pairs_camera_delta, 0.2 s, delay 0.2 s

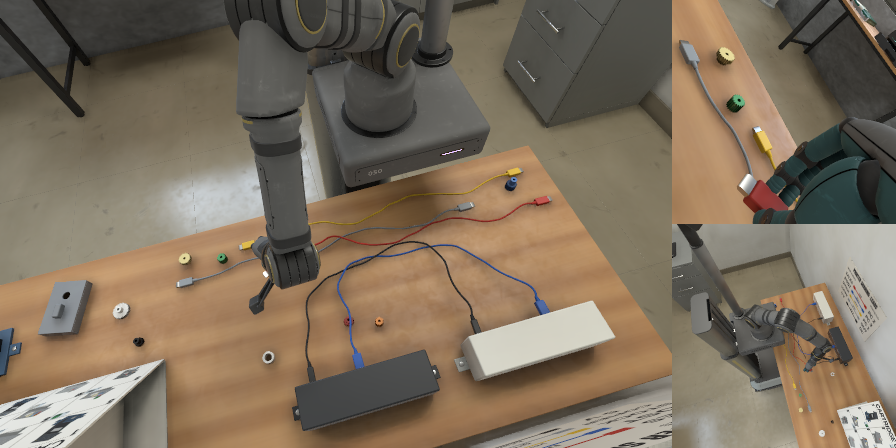R -122 83 727, 8 49 87, -63 -65 42, 12, tips 13 27 104, 17 51 105, 4 52 105. Base. Camera 769, -8 -48 -87

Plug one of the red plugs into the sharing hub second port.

position x=+55 y=+19 z=-39 rotation rx=-1.3 ry=-9.2 rz=-16.4 grip=-12 thumb thumb_x=+2 thumb_y=+17 thumb_z=-6 index index_x=+0 index_y=-11 index_z=-4 middle middle_x=+0 middle_y=-6 middle_z=-3 | base forward=+0 left=+0 turn_left=+0.0
